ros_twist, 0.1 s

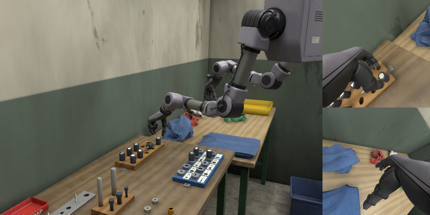R 623 -92 207, -13 -1 -99, 97 -19 -12, 96, tips 15 -12 123, 26 105 124, 5 106 125, -16 106 122, -40 102 103. L 513 382 92, 0 0 -100, -93 -36 0, 42, tips 15 -18 124, 23 -75 125, 5 -75 125, -11 -40 66, -27 -37 59. Base. Camera -702 1149 585, 82 -53 -24, -54 -84 0

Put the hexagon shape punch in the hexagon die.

right_twist: {linear: {x: 0.000, y: 0.000, z: 0.000}, angular: {x: 0.00, y: 0.00, z: 0.00}}
right_gripper: {position: 0.096}
right_thumb: {thumb_x: 0.000, thumb_y: 0.000, thumb_z: 0.000}
right_index: {index_x: 0.000, index_y: 0.000, index_z: 0.000}
right_middle: {middle_x: 0.000, middle_y: 0.000, middle_z: 0.000}
right_ring: {ring_x: 0.000, ring_y: 0.000, ring_z: 0.000}
right_little: {little_x: 0.000, little_y: 0.000, little_z: 0.000}
left_twist: {linear: {x: -0.002, y: 0.001, z: -0.081}, angular: {x: 0.00, y: 0.00, z: 0.00}}
left_gripper: {position: 0.035}
left_thumb: {thumb_x: 0.000, thumb_y: -0.030, thumb_z: 0.000}
left_index: {index_x: 0.000, index_y: 0.034, index_z: 0.000}
left_middle: {middle_x: 0.000, middle_y: 0.040, middle_z: 0.000}
left_ring: {ring_x: 0.000, ring_y: 0.000, ring_z: 0.000}
left_little: {little_x: 0.000, little_y: 0.000, little_z: 0.000}
cmd_vel: {linear: {x: 0.000, y: 0.000}, angular: {z: 0.00}}
